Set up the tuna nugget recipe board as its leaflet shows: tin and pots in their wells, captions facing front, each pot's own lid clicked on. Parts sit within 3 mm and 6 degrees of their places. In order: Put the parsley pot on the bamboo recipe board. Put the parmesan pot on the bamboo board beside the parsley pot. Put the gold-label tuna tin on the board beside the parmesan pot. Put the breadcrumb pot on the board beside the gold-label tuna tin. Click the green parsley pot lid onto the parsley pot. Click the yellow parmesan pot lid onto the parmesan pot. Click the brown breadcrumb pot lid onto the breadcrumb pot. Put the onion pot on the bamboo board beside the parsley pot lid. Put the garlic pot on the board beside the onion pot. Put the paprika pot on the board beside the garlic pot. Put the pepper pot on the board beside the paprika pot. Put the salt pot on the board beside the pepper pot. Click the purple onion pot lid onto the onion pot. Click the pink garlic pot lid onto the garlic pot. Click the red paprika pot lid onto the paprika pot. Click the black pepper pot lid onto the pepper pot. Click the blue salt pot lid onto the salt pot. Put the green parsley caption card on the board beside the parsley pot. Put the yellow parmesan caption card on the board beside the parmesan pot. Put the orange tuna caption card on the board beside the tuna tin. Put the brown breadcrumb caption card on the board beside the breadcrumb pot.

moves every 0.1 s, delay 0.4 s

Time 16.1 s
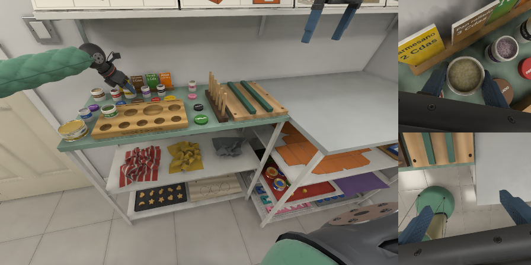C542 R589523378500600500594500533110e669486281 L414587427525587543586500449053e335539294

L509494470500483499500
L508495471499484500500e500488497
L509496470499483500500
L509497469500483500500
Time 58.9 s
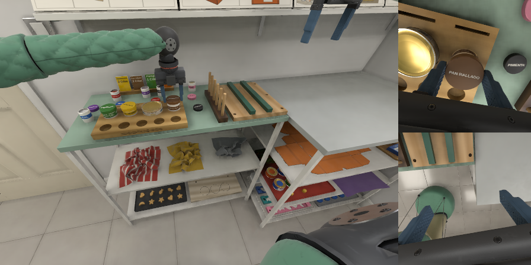C542 R589523378500600500594500533110e668486281 L472581394499600500598501520059e368526322

L500496498
L500491497
L500487498
L499489499
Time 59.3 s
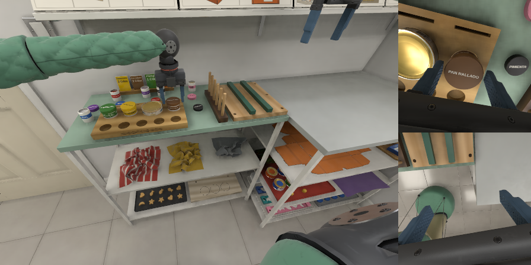C542 R589523378500600500594500533110e668486281 L472583393500600500598500520068e367526322

L499492499
hold
hold
hold
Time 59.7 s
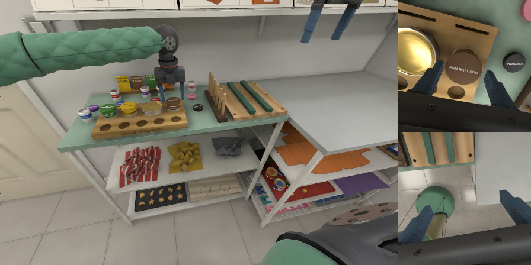C542 R589523378500600500594500533110e668486281 L472580393500600500598500520068e367525322

L500498499501500500461
hold
L499499498500500500500
hold
hold
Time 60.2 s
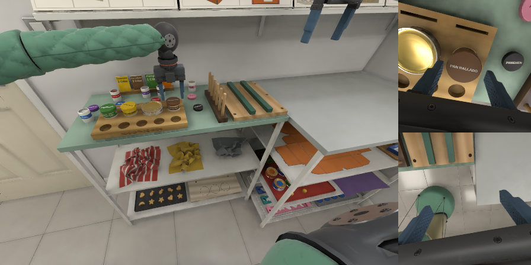C542 R589523378500600500594500533110e668486281 L472579393500600500598500520068e367525322

hold
L499501499
L500507499
L500511499
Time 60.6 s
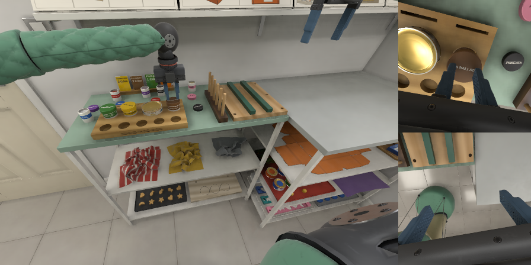C542 R589523378500600500594500533110e668486281 L472579393500600500598500520029e367525322

L499512499
L499512499
L499513499
hold
hold
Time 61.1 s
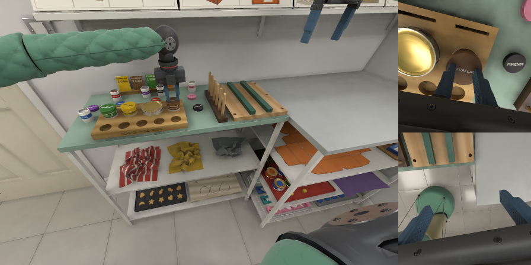C542 R589523378500600500594500533110e668486281 L472581393500600500598500520029e367526322

hold
L498500499500500500500e502499501
L496489501501500500500
L487486505503500501500
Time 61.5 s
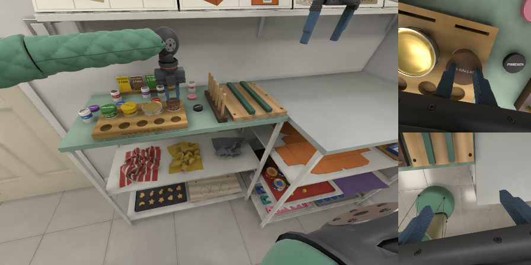C542 R589523378500600500594500533110e668486282 L472581394500600501598500520029e367527323

L478488510506500501506
L467498519509500502500
L461506527512500503519e484506490
L457509534515500503500e483507489
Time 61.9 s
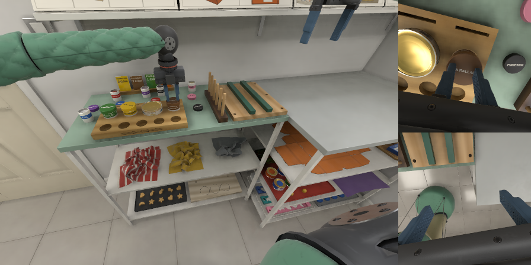C542 R589523378500600499594500533110e668486281 L471579394500600501598500520029e366524320

L459507537517500503506e485506490
L460505539517500503500e488507492
L461502541517500504500e491507494
L465500539515500503500e495509498
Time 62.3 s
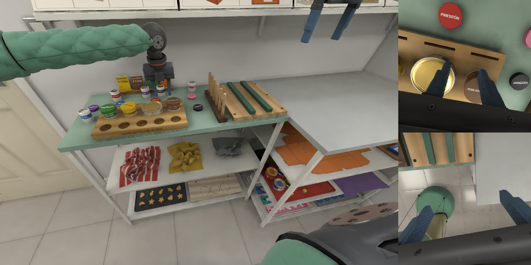C542 R589523378500600500594500533110e668486281 L458579403497599514598500520048e360525317

L469497536512500502500e498510501
L477496527508500502500e502506503
L486497518505500501500
L495497507
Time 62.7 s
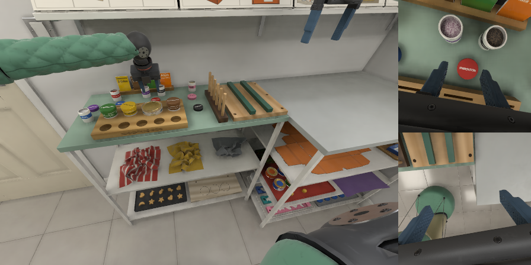C542 R589523378500600500594500533110e669486281 L439582422492592539598500520054e353527311

hold
L500498499
hold
L499500499
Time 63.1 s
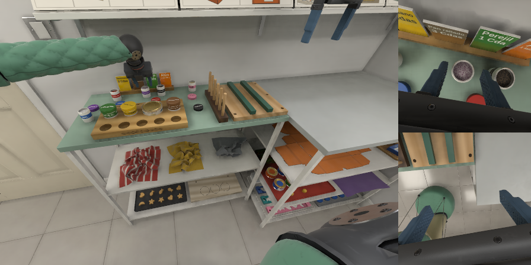C542 R589523378500600500594500533110e669486281 L431581433490587548598500520054e352528311

L499505499
L500511500501500500500
L500515500
L499516499
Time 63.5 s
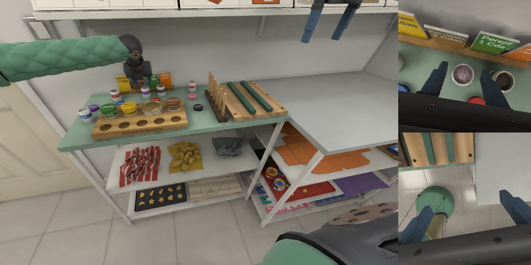C542 R589523378500600500594500533110e669486281 L431581433490587549598500520054e352528311

L499512498
L500508498
L500503499
L500500499
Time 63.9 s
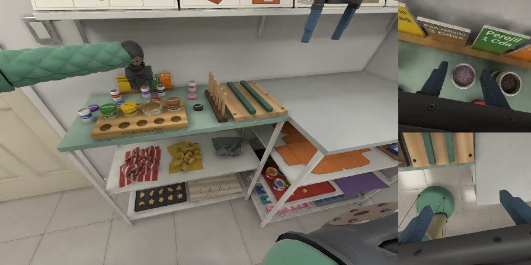C542 R589523378500600500594500533110e669486281 L431588434490587549598500520054e352532311

hold
L499498499500500500476
L499498499
hold
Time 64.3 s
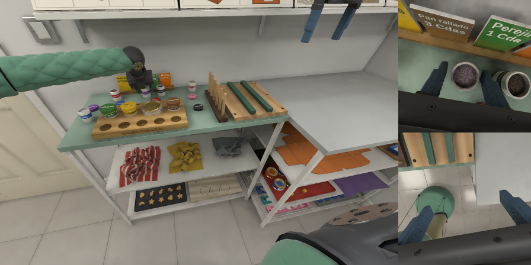C542 R589523378500600500594500533110e669486281 L431591434490586549598500520054e352533312

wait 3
L499491497
L498482495e502491500
L495473485
L491467473
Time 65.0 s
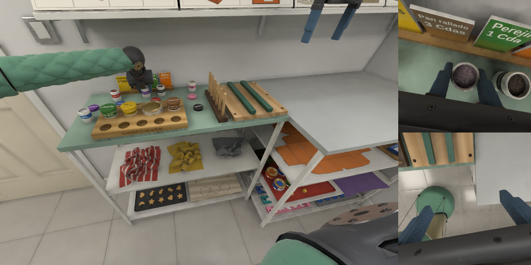C542 R589523378500600500594500533110e669486281 L431591434490587549598500520039e352533312

L486467463
L484473455e477488473
L484478451e476488470
L485482449
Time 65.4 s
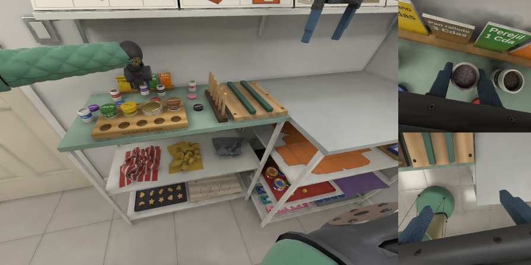C542 R589523378500600500594500533110e669486280 L430584431490586549598500520039e350529309

L486486448
L487490447
L487494446e478499466
L487499445e478500464
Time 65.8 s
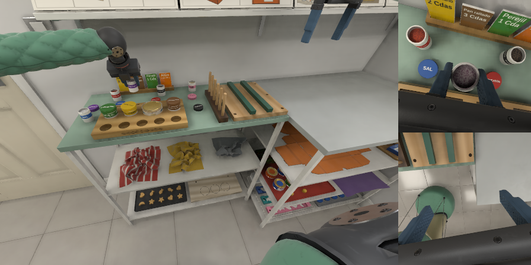C542 R589523378500600500594500533110e669486281 L423571410490586550598500520039e336522292

L488505446e479504465
L488512447
L490521454
L491527462
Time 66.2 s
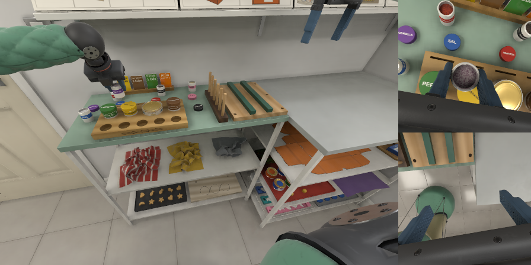C542 R589523378500600500594500533110e669486281 L417568387490586550598500520039e325521275

L494525476
L497518489
L500509496
L500502498
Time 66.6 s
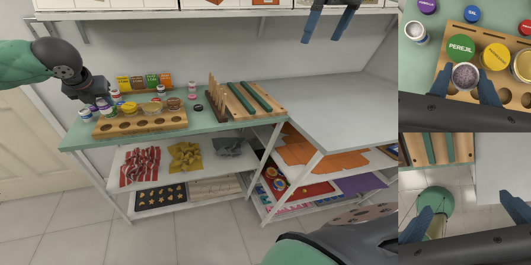C542 R589523378500600500594500533110e669486282 L413573368490586550598500520039e318525264

Le502496502
hold
hold
L500502499
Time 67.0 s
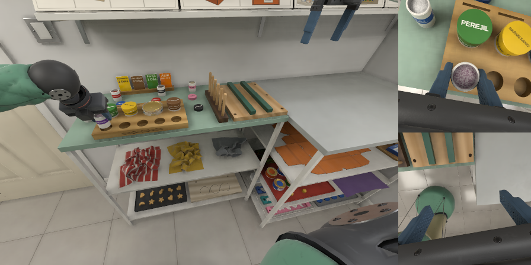C542 R589523378500600500594500533110e669486282 L412582362490587549598500520039e316530260

L499506499
L499509499
L500510499
L500508499
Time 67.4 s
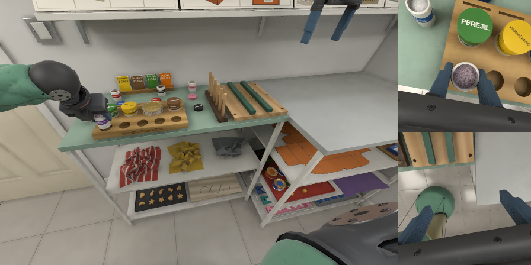C542 R589523378500600500594500533110e669486282 L412582362490587549598500520039e316529260

L499505499
L499502499
L499501499500500500510
L500500499500500500509
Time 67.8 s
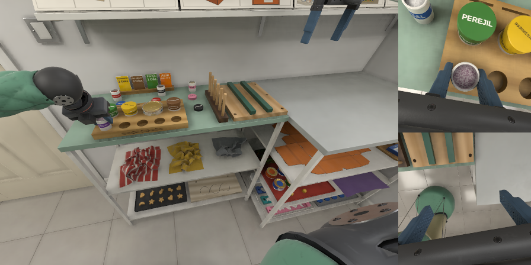C542 R589523378500600500594500533110e669486282 L412587362490587549598500520039e316531260

hold
hold
hold
L499498498
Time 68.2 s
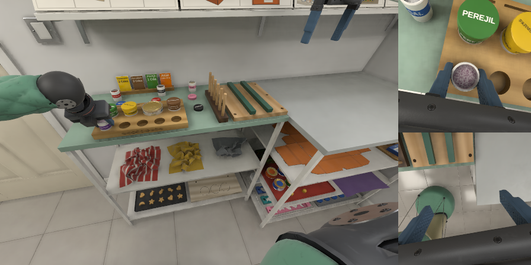C542 R589523378500600500594500533110e669486282 L412588362490587549598500520039e316532261

hold
hold
hold
L500491499
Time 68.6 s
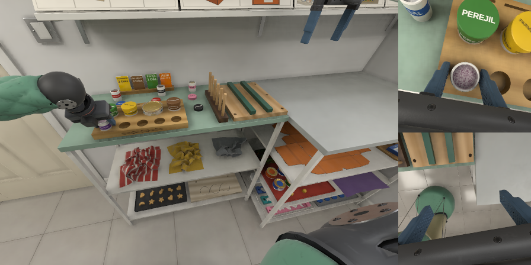C542 R589523378500600500594500533110e669486282 L412588362490587549598500520048e316532261

L500483499
L500475499
L502472502
L509476510e510485516
L518482520
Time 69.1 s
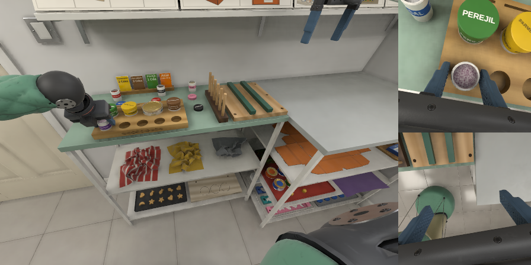C542 R589523378500600500594500533110e669486282 L412587362490587549598500520048e316531260

L526488530
L532493536
L535496538e530492549
L536497539
